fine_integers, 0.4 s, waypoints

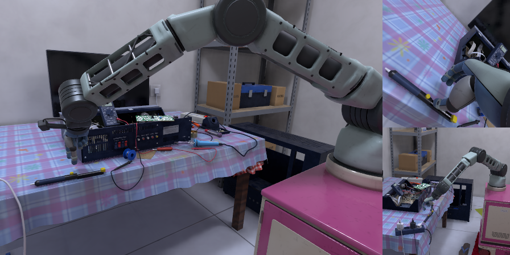R 787 602 65, 1 0 -100, 100 -6 1, 35, tips 13 16 104, 20 63 105, 5 64 105, -8 34 56, -18 33 50. Camera 72 708 347, 77 -58 -26, -59 -80 5
78746,60199,6475,22776,21482,84,3536,1271,1554,10423,1980,6331,10487,515,6369,10485,-816,3363,5597,-1773,3330,4959

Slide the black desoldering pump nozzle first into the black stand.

78309,60434,5499,22924,21435,23,3426,1271,1754,10423,1978,6348,10490,513,6386,10490,-816,3362,5497,-1754,3336,4954
